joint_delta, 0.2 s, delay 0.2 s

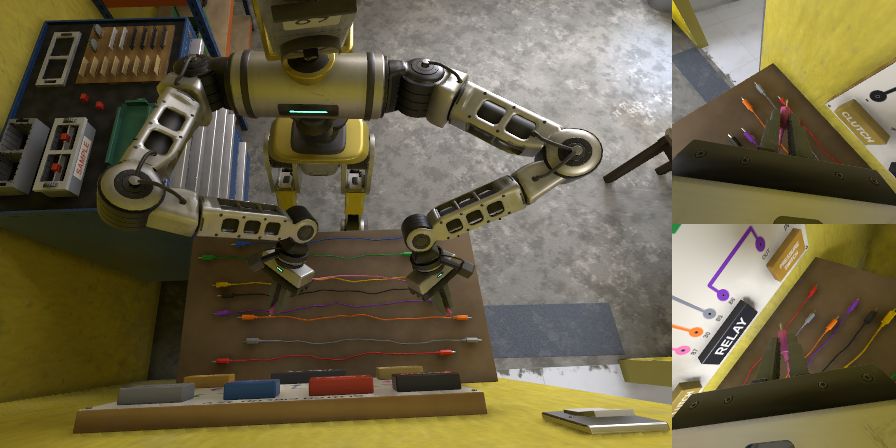R joints 105 10 -123 114 -125 87 -27, 456 -72 190, 67 -28 -69, -57 -79 -23, 12. L joints 101 58 -125 128 -145 84 -55, 449 308 181, 59 41 -70, 64 -76 9, 12. Torso joints 449. Base. Camera 552 64 952, -36 -1 -93, -2 100 0

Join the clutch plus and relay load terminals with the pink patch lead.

R511508511452416350386488 L526448520456515380398488 T501 B500500500
